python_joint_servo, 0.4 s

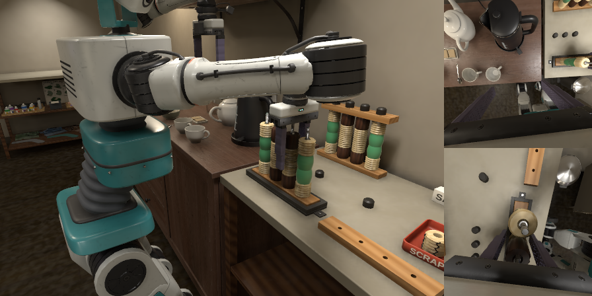R joints 102 58 -103 115 95 -85 151, 411 -256 104, 0 0 -100, -100 8 0, 63. L joints 127 35 -96 99 122 -100 66, 400 141 314, 0 0 -100, 0 -100 0, 128. Torso joints 348. Base. Camera -153 -771 443, 51 78 -37, 83 -56 -2
right.servo_j([1.786, 1.010, -1.796, 2.007, 1.657, -1.485, 2.629])
right.gripper.move(0.063)
left.servo_j([2.216, 0.607, -1.678, 1.733, 2.137, -1.744, 1.150])
left.gripper.move(0.128)
torso.move(0.348)
base.move(0.000, 0.000, 0.000)

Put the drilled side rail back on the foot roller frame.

right.servo_j([1.831, 1.010, -1.757, 2.000, 1.711, -1.546, 2.624])
